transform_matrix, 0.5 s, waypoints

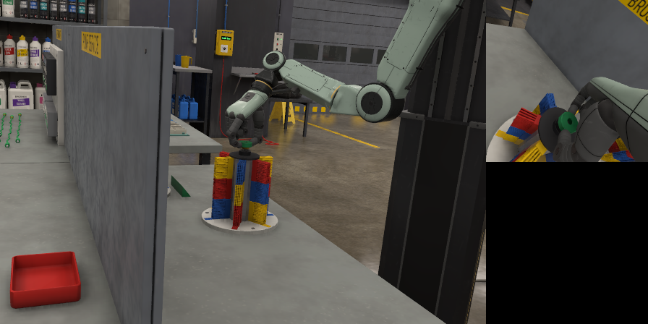R 166 -480 218, 0 0 -100, 98 -21 0, 18, tips 22 31 128, 23 82 131, 8 54 76, -13 51 68. Base. Camera 1351 322 510, -81 -55 -23, -57 82 7
matrix: 0.208 0.978 -0.004 0.166 0.978 -0.208 0.002 -0.480 0.001 -0.005 -1.000 0.218; gripper: 0.018; thumb: 0.022 0.031 0.128; index: 0.023 0.082 0.131; middle: 0.008 0.054 0.076; ring: -0.013 0.051 0.068
base: 0.000 0.000 0.000

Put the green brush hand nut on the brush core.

matrix: 0.816 0.578 -0.004 0.164 0.578 -0.816 -0.004 -0.479 -0.006 0.001 -1.000 0.218; gripper: 0.003; thumb: 0.022 0.039 0.126; index: 0.024 0.073 0.128; middle: 0.008 0.053 0.076
